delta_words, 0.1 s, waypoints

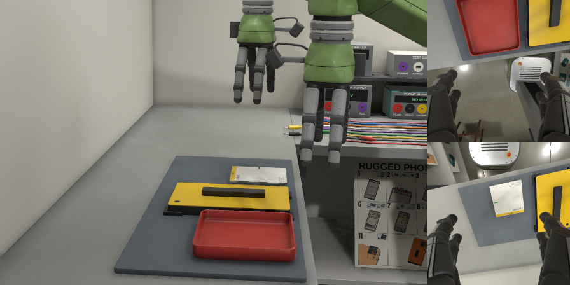R 85 198 1254, 0 100 0, -26 0 -97, 126, tips 18 -74 147, 18 74 147, -18 74 147, -18 -74 147. L 164 220 893, 0 100 0, 26 0 97, 126, tips 18 74 147, 18 -74 147, -18 -74 147, -18 74 147. Base. Camera 379, 0 24 97, 100 -1 0

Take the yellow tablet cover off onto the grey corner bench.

R near 3 tipaway 0 L down 1 near 2 tipaway 0 B492619570
